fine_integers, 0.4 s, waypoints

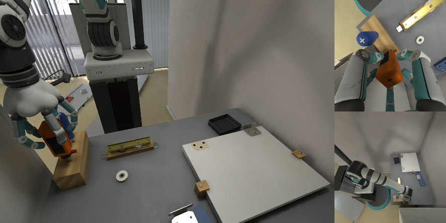R 542 -160 194, 0 0 -100, 100 0 0, 60, tips 0 -38 147, 36 -12 147, 22 31 147, -23 31 147, -36 -11 147. Camera 923 31 493, -76 26 -59, 31 95 1
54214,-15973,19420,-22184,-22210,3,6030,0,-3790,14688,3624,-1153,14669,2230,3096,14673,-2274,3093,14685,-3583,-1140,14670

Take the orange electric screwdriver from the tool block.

54162,-15992,16966,-22201,-22223,-17,2869,0,-2630,14494,2499,-774,14383,1504,2135,14387,-1534,2033,14401,-2457,-762,14384
